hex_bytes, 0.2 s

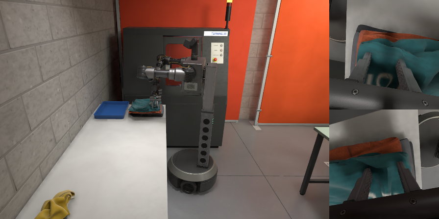R -77 840 2264, 0 100 0, 100 0 -1, 48. L -83 840 2059, 0 100 0, -100 0 0, 48. Base. Camera 934, 0 39 92, 100 -1 0

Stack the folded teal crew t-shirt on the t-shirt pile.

7FE8187988008008009078057EA79B80080080090B800800800
